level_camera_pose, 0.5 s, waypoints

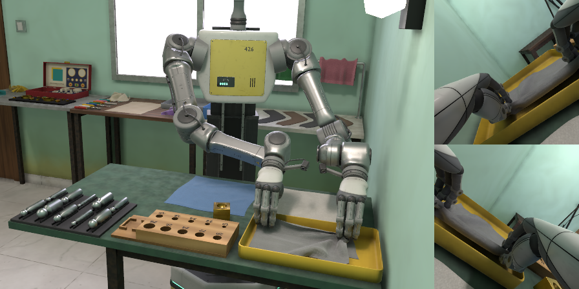R 147 492 997, -11 93 -35, -27 -37 -89, 3, tips 17 41 134, 25 58 136, 7 61 135, -11 59 132. L 324 492 941, -11 93 -36, 27 37 89, 0, tips 20 -55 129, 25 -69 135, 6 -61 133, -11 -67 132. Base. Camera 1303, 1 28 96, 100 -2 0
R537623499489593465473463411003t500500500i500500500m500500500r500500500 L581623485489593464527537589000t500500500i500500500m500500500r500500500 B500500500

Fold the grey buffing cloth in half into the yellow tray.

R537622500489593465473463411047t497478501i500523499m500521500r500522499 L581622486489593464527537589048t494537504i500487501m500479502r500486500
